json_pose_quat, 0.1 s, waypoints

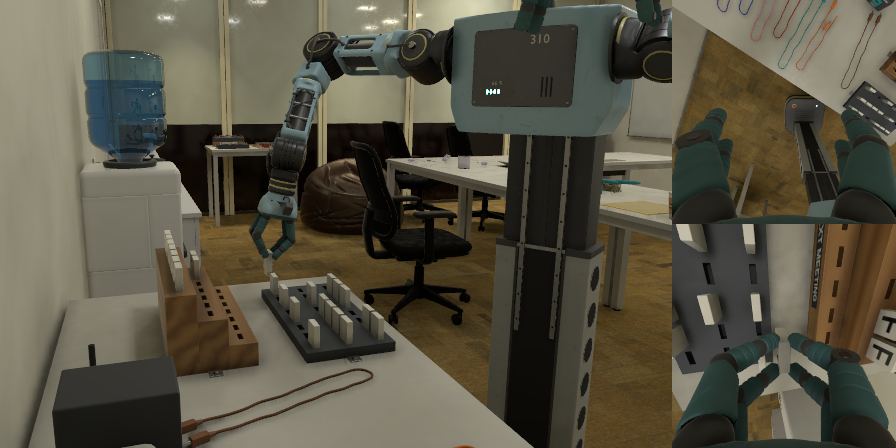R 318 -474 136, 19 -12 -98, 83 -51 22, 6, tips 19 -11 130, 19 11 130, -19 11 130, -19 -11 130. L 502 233 562, 0 0 -100, 0 -100 0, 112, tips 19 66 131, 19 -66 131, -19 -66 131, -19 66 131. Base. Camera 1219 461 468, -76 -62 -20, -64 77 1
{"right": {"position": [0.318, -0.474, 0.136], "rotation": [0.097, 0.867, 0.486, 0.053], "gripper": 0.006, "thumb": [0.019, -0.011, 0.130], "index": [0.019, 0.011, 0.130], "middle": [-0.019, 0.011, 0.130], "ring": [-0.019, -0.011, 0.130]}, "left": {"position": [0.502, 0.233, 0.562], "rotation": [0.001, -1.000, 0.000, 0.001], "gripper": 0.112, "thumb": [0.019, 0.066, 0.131], "index": [0.019, -0.066, 0.131], "middle": [-0.019, -0.066, 0.131], "ring": [-0.019, 0.066, 0.131]}, "base": [0.000, 0.000, 0.000]}

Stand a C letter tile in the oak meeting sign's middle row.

{"right": {"position": [0.427, -0.482, 0.187], "rotation": [0.099, 0.867, 0.484, 0.055], "gripper": 0.000, "thumb": [0.019, 0.002, 0.124], "index": [0.019, -0.010, 0.119], "middle": [-0.019, -0.009, 0.120], "ring": [-0.019, 0.009, 0.120]}, "left": {"position": [0.503, 0.233, 0.562], "rotation": [0.000, -1.000, 0.000, 0.001]}}
